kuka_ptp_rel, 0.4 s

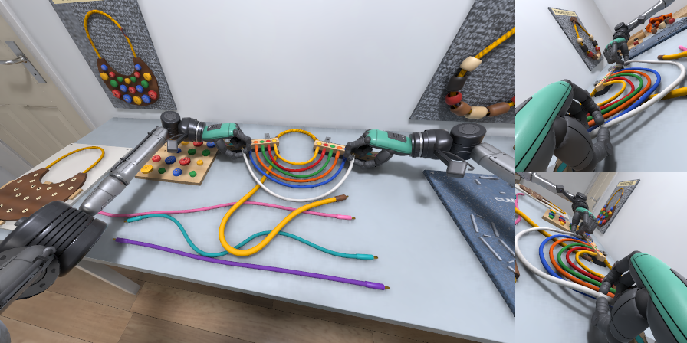R joints 76 46 -60 68 138 -61 -76, 641 -152 30, 8 56 -82, 26 78 56, 0, tips 17 38 105, 19 56 108, 6 45 63, -10 43 56, -22 41 51. L joints 68 35 -37 62 119 -74 -71, 645 145 29, 3 -58 -82, -23 79 -57, 0, tips 18 -36 109, 19 -54 108, 7 -45 63, -10 -43 56, -22 -42 51. Torso joints 125. Base. Head 10 27. Camera 218 16 380, 70 16 -69, 17 -98 -5

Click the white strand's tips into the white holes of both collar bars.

R: PTP_REL {A1 -0.02, A2 -0.51, A3 0.04, A4 -0.88, A5 -0.07, A6 -0.28, A7 -0.37}
L: PTP_REL {A1 0.28, A2 -0.48, A3 -0.07, A4 -1.08, A5 -0.11, A6 -0.27, A7 -0.54}
